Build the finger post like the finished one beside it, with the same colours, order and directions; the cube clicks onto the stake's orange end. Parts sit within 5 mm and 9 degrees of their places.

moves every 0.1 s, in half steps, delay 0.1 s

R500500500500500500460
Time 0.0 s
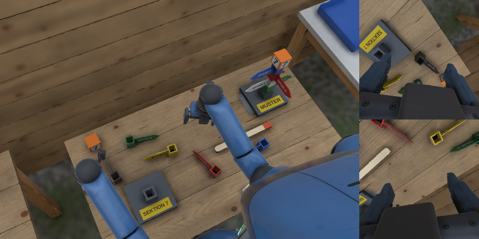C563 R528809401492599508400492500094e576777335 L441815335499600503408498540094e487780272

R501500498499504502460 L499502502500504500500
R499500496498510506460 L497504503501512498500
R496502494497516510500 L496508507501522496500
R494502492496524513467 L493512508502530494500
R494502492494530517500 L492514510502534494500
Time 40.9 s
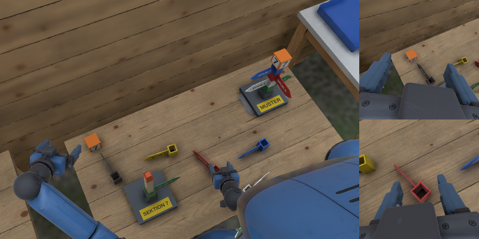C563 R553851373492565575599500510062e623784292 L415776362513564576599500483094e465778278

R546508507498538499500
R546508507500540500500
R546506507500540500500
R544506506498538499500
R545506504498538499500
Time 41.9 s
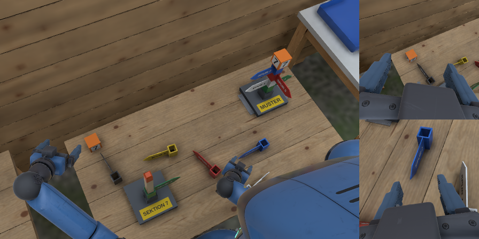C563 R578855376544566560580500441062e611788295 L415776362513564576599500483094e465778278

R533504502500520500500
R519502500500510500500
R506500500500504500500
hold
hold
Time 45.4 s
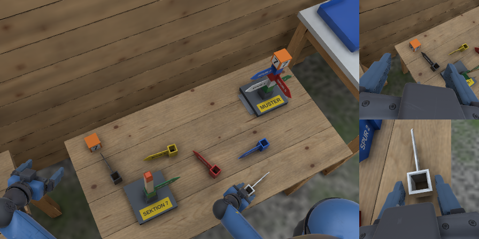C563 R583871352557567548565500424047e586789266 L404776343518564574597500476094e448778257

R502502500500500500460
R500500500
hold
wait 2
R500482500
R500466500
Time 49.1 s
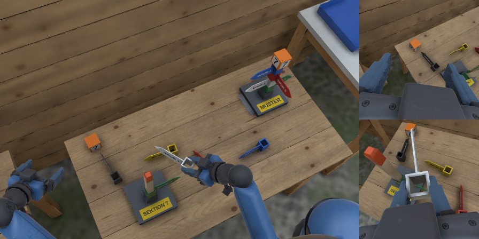C563 R514800355434566536548500588035e585789266 L404776343518564574597500476094e448778257

R452464492500462500500
R452468492500462500500
R455472491500462500500
R457476489500462500500
R459484490500462500500
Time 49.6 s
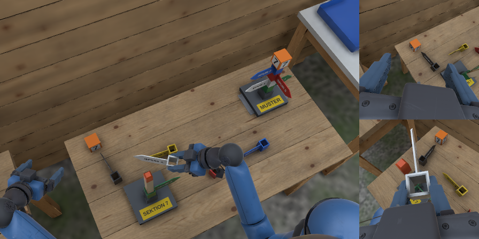C563 R501790353426567510514500599035e576790284 L404776343518564574597500476094e448778257

R460488488500462500500
R460492486500462500500
R461498484500462500500
R459506483500462500500
R459510483500464500500
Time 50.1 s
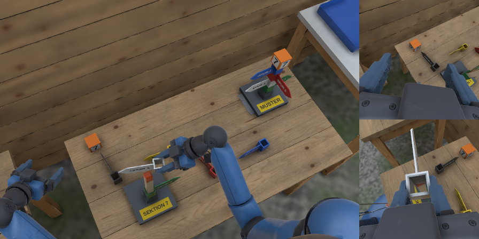C563 R490788349428567483477500597035e567787298 L404776343518564574597500476094e448778257

R466512487500472500500
R476512490500480500500
R487508495502490500500
hold
R500500500500500500500
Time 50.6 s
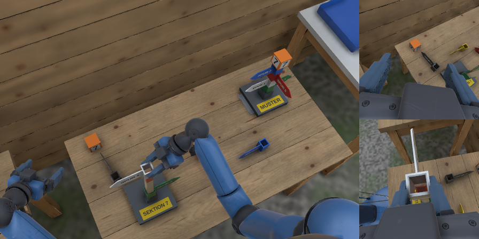C563 R481791346434567467455500589035e561784305 L404776343518564574597500476094e448778257

hold
hold
R502508499
R504520499
R504526499
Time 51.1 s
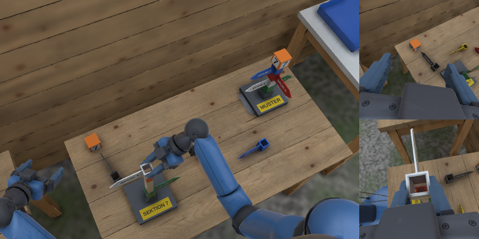C563 R481792346434567467455500589035e561784304 L404776343518564574597500476094e448778257

R502528499
R500540498
R498554500
R498572500
R500584500
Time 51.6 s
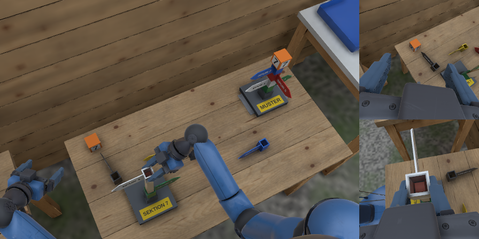C563 R482802346434567467455500589035e563785302 L404776343518564574597500476094e448778257

R500590500
R500592500
R502590500
R502584500
R502568500
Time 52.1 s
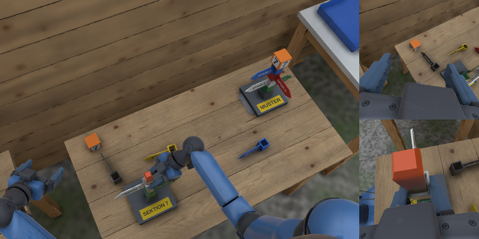C563 R481827346434567466455500589035e565786299 L404776343518564574597500476094e448778257

R502552500
R502534500
R502520500502500499527
R502508500
R502502500
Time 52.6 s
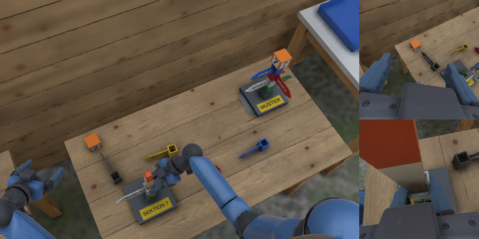C563 R481840346434567467455499589035e564786300 L404776343518564574597500476094e448778257

hold
hold
hold
hold
hold
hold
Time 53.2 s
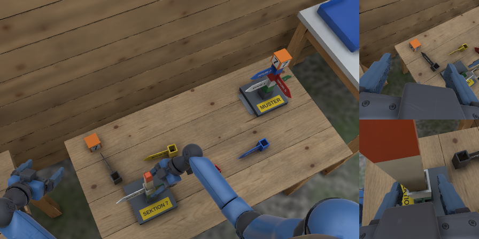C563 R482840346434567467455499589062e564786300 L404776343518564574597500476094e448778257

R511488505
R524476512
R535466517500502500500
R539462518500504500500
R532472514498512500500
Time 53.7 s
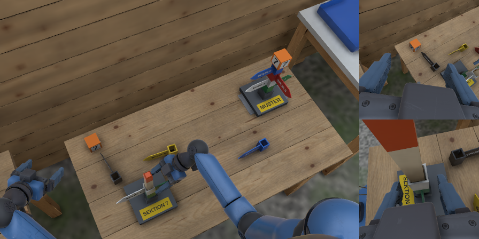C563 R487835349434568468456499590062e566786299 L404776343518564574597500476094e448778257

R522486512498522500500
R520496511500532500500
R522500510502536500500
R525502508500538502500
R527506509500538502500
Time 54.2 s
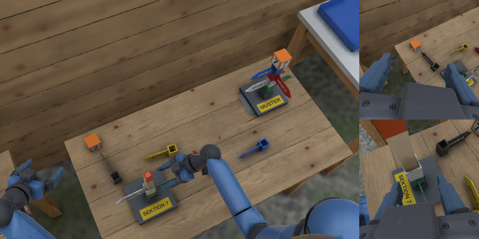C563 R494832352428567486480499598062e572789291 L404776343518564574597500476094e448778257

R526508511500538500500
R524508510500540500500
R524510510500540500500
R527510509500538500500
R527510509500538500500
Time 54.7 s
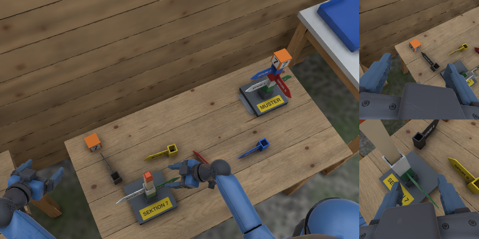C563 R501834355427567513517500598062e579790277 L404776343518564574597500476094e448778257

R527510509500538500500
R526508511502538500500
R526508511502538500500
R529510509500538500500
R529512507500538500500
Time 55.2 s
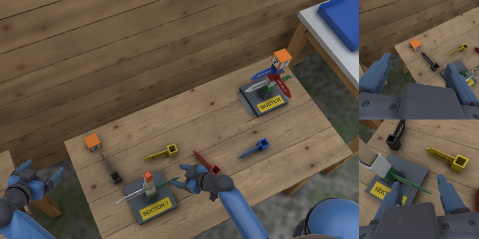C563 R508837358437567539551499586062e585789267 L404776343518564574597500476094e448778257

R531510510500540500500
R531510508500540500500
R531510508500538500500
R531512508500538500500
R531512510500540500500
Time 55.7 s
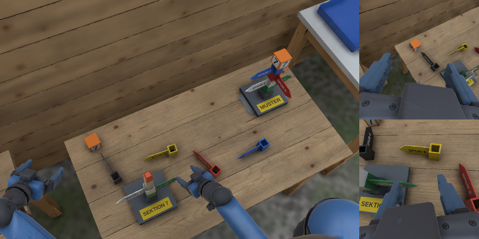C563 R516840360453567557576499564062e590788262 L404776343518564574597500476094e448778257

R531512508500540500500
R531512508500540500500
R531512508500540500500
R529514507500540500500
R527514507500538502500
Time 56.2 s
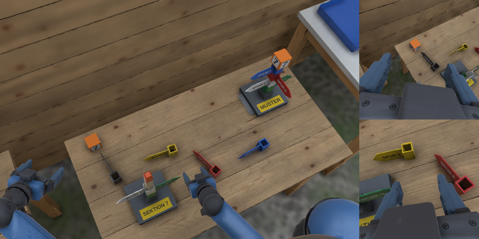C563 R525844362479567571596499529062e592788264 L404776343518564574597500476094e448778257

R527514509500538502500
R527514509500540500500
R523514506500540500500
R521516505500538500500
R521516507500538500500
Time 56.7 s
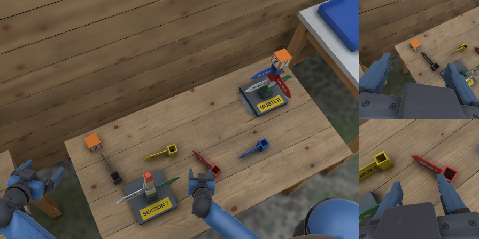C563 R532848364506567574600500492062e588789269 L404776343518564574597500476094e448778257

R521516505498540500500
R522514503498540500500
R521514505500538500500
R519516505500538500500
R519516505500538500500
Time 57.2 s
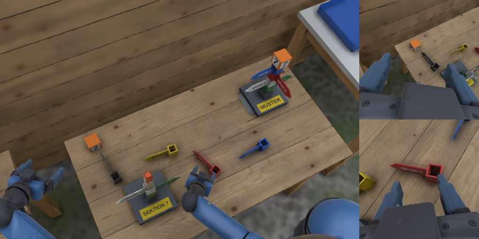C563 R538852366532567567590500457062e579790277 L404776343518564574597500476094e448778257

R519516505500538500500
R519518505500536500500
R516516504500530500500
R512512503500520500500
R508506500500510500500
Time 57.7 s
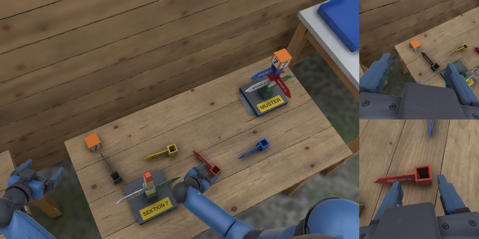C563 R542857368552566554572500431062e569789286 L404776343518564574597500476094e448778257

hold
hold
hold
R503516503498502501500
R509534506
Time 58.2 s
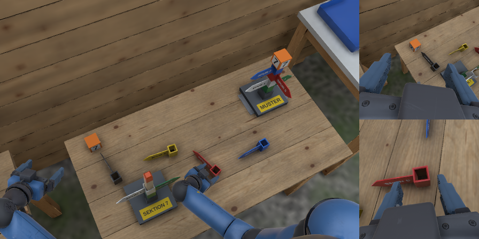C563 R543858367553567552570500429062e568789287 L404776343518564574597500476094e448778257

R514548510500502500500
R516558512500502500460
R514552512500500500460
R510538509500500500460
R505520503
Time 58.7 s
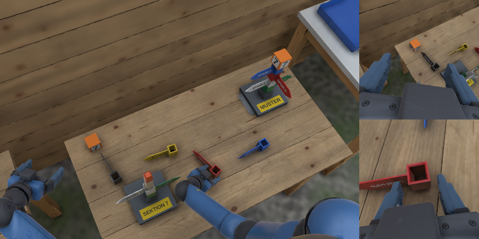C563 R547871370554567551569500427054e563787293 L404776343518564574597500476094e448778257

R502504500500500502460
R500500500500500502464
R500500500500500500500
hold
hold
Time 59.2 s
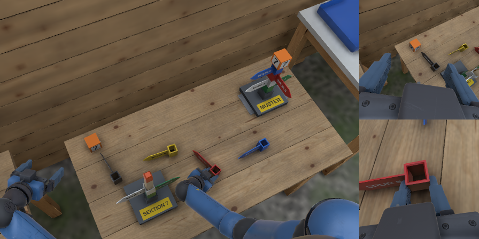C563 R547872371554567551569500427035e561786295 L404776343518564574597500476094e448778257

R500484500
R500468500500498500500
R500462500500494500500
R498464500500488500500
R494462500500478498500
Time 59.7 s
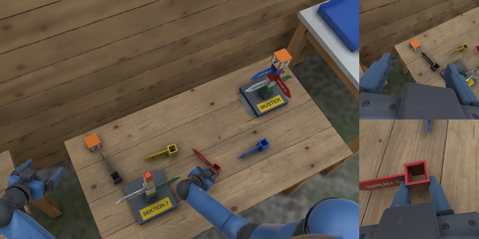C563 R547866371552568552571500430035e565788291 L404776343518564574597500476094e448778257

R488458499500468498500
R484456498500464498500
R481458495500464500500
R479460495500462500500
R479460495500462498500
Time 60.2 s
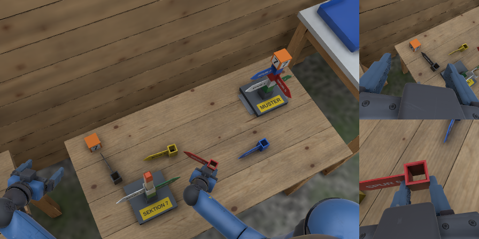C563 R543855370534568565589499455035e576790280 L404776343518564574597500476094e448778257

R477462494500462498500
R475462492500462500500
R475460492500462500500
R475458492502462500500
R476458490502464500500
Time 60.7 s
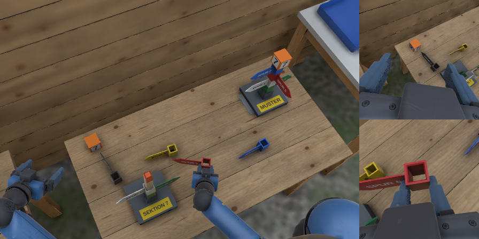C563 R536844368509567573599498490035e586790271 L404776343518564574597500476094e448778257

R476458490500464500500
R476458490500462500500
R474456489500462500500
R474456489500462500500
R472456489502462500500
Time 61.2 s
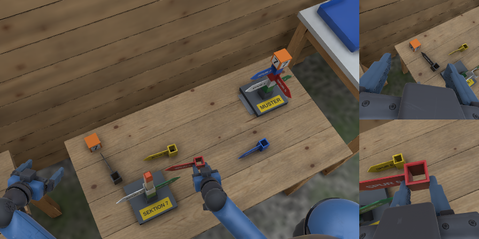C563 R529832365483567572597498525035e592788263 L404776343518564574597500476094e448778257

R472458487502462500500
R472456487500462500500
R472456487500462500500
R472456487500462500500
R470456486500462500500
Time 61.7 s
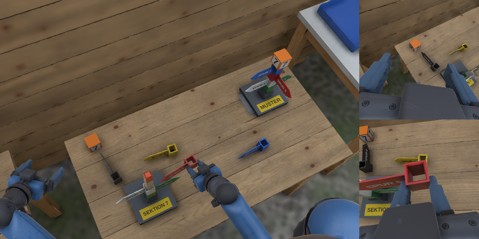C563 R522821361459567561582498557035e592787260 L404776343518564574597500476094e448778257

R470456486500462500500
R472456487500462500500
R473456485500460500500
R472454487500462500500
R472456487500462502500
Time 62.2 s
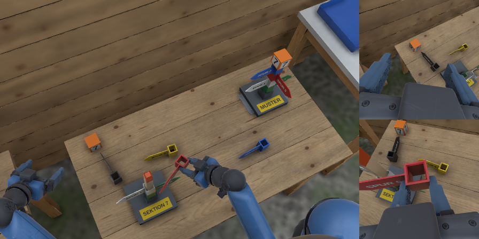C563 R514808357439567542556498583035e587789263 L404776343518564574597500476094e448778257

R473456485500462502500
R473458485500462500500
R472462487500462500500
R472466487498462500500
R472468487498462500500
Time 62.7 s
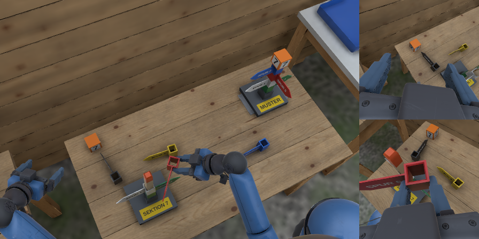C563 R506797353428567518523498597035e580790275 L404776343518564574597500476094e448778257

R470470488500462502500
R468476488500462502500
R468480488500464500500
R466484489498464500500
R462488488498462500500
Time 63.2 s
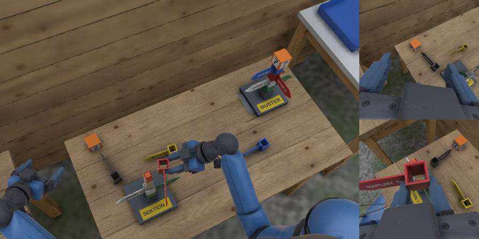C563 R498791350426567491487499599035e573789290 L404776343518564574597500476094e448778257

R457496489500462500500
R454504493500466500500
R458508494500474500500
R468508496500482500500
R484504498
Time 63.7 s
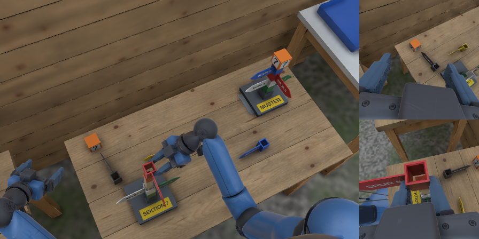C563 R486791348433567469458500591035e564785303 L404776343518564574597500476094e448778257

R496500499500498500500
hold
hold
R500510498
R500520498
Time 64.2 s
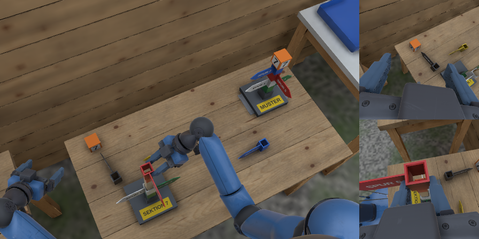C563 R485792348433567467456500590035e563784305 L404776343518564574597500476094e448778257

R500526498
R502528500
R502536500
R500548500
R500566500
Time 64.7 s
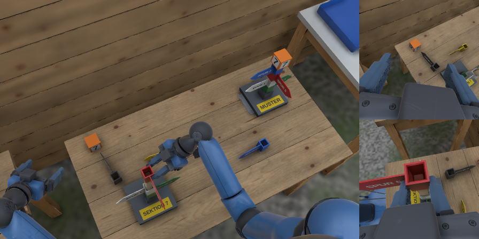C563 R485800347433567467456500590035e564785302 L404776343518564574597500476094e448778257

R500580500
R500584500
R500582500
R502566500
R502548499
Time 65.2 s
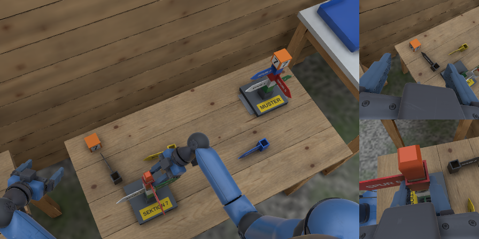C563 R485822347433567467455500589035e566786299 L404776343518564574597500476094e448778257

R502532500
R500520500500500500527
R500508500
hold
hold
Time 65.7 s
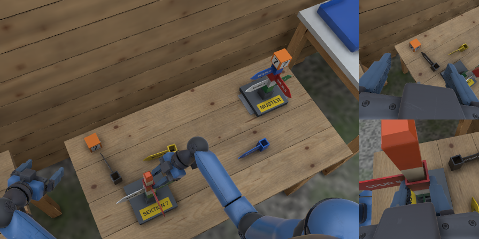C563 R485829347433567467455500590039e566786299 L404776343518564574597500476094e448778257

R500500500
hold
hold
hold
R511488505
R524476510
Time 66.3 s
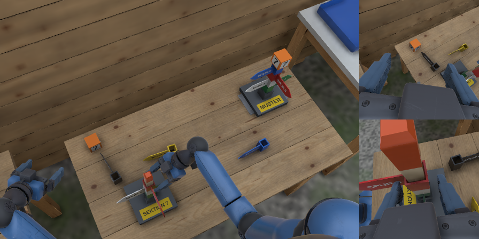C563 R485828348433567467455500589062e566786299 L404776343518564574597500476094e448778257

R537464517
R548458522500504500500
R555464526500512500500
R561478528500520498500
R573498529500528498500
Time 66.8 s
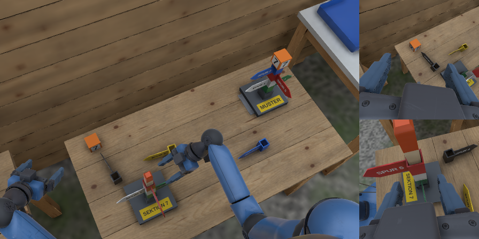C563 R497819354431567472461500592062e570787298 L404776343518564574597500476094e448778257

R585518532500536500500
R591530533500538500500
R593534534500538498500
R595538534500538498500
R597540534500538498500
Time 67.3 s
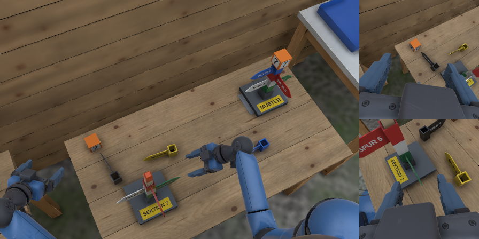C563 R521825363427568496494500600062e577789288 L404776343518564574597500476094e448778257

R598540535500536498500
R600540535499536498500
R601540534499536498500
R599542533500536498500
R599544533500536498500
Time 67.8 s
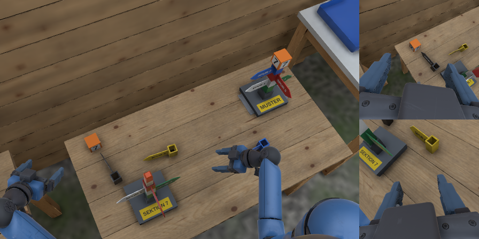C563 R549836372430568520528500596062e580790282 L404776343518564574597500476094e448778257

R601542534500536498500
R603542534499538498500
R603542534499538498500
R601540534499538498500
R601540532499538498500
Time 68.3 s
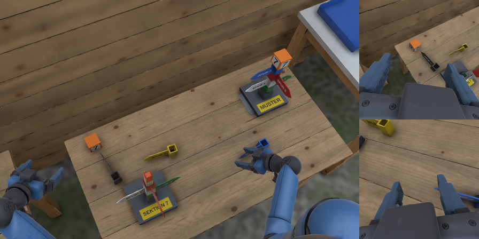C563 R576848381442569542559501581062e582790283 L404776343518564574597500476094e448778257

R601540532499538496500
R599540531499538498500
R597538531500534498500
R590536529500530498500
R567528521499522498500
